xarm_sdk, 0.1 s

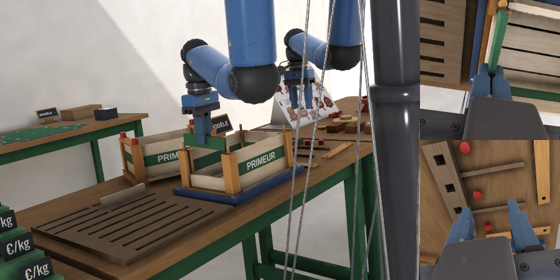R 418 -439 149, 0 0 -100, -100 -2 0, 46. L 391 77 149, 6 0 -100, 1 -100 0, 7. Base. Camera -489 939 383, 69 -70 -19, -72 -68 -13
right.set_servo_cartesian([418.0, -438.5, 148.7, -180.0, 0.1, -88.7])
right.set_gripper_position(416)
left.set_servo_cartesian([391.1, 76.7, 149.2, 179.9, -3.3, 0.5])
left.set_gripper_position(61)
base.move(0.0, 0.0, 0.0)

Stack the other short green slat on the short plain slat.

right.set_servo_cartesian([418.2, -438.6, 148.5, -180.0, 0.1, -88.8])
left.set_servo_cartesian([391.2, 76.6, 140.9, 179.9, -3.6, 0.7])
left.set_gripper_position(0)
base.move(0.0, -0.1, 0.0)
